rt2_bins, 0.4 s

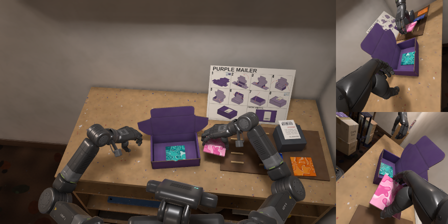R 498 -188 126, -2 6 -100, 28 96 6, 94, tips 15 -10 124, 21 99 125, 4 99 125, -12 100 121, -27 92 108. L 479 184 172, 6 -7 -100, -60 80 -9, 37, tips 15 -21 125, 21 -72 125, 4 -73 125, -12 -73 122, -28 -75 109. Base. Camera -202 -14 1241, 63 3 -77, -1 -100 -5

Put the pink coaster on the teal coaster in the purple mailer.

0 132 188 126 125 124 164 45 128 128 128 128 128 128 128 128 128 128 128 128 128 128 128 128 128 128 128 128 128 158 128 128 128 128 128 128 128 128 128 128 128 128 128 128 128 128 128 128
